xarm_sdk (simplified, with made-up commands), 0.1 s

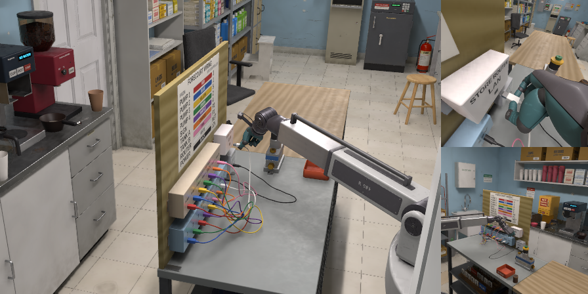R 727 -493 181, 48 10 -87, 7 -99 -7, 0, tips 19 35 104, 19 58 104, 7 33 70, -8 29 63, -17 31 56. Base. Camera 292 1409 1028, 24 -89 -40, -96 -27 2
arm.set_servo_cartesian([727.3, -492.9, 180.6, -175.1, -29.2, 1.5])
arm.set_gripper_position(0)
arm.move_thumb(18.5, 35.4, 104.5)
arm.move_index(18.9, 58.3, 103.5)
arm.move_middle(7.0, 32.6, 69.8)
arm.move_ring(-8.0, 28.7, 63.4)
arm.move_little(-17.1, 30.7, 55.8)
base.move(0.0, 0.0, 0.0)

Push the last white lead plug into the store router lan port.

arm.set_servo_cartesian([730.2, -491.8, 180.5, -174.7, -29.1, 4.1])
arm.move_thumb(19.5, 49.4, 94.0)
arm.move_index(21.9, 44.8, 95.0)
arm.move_middle(6.9, 32.4, 70.4)
arm.move_ring(-7.7, 29.2, 62.8)
arm.move_little(-16.2, 30.7, 56.7)
base.move(0.0, -0.1, 0.0)
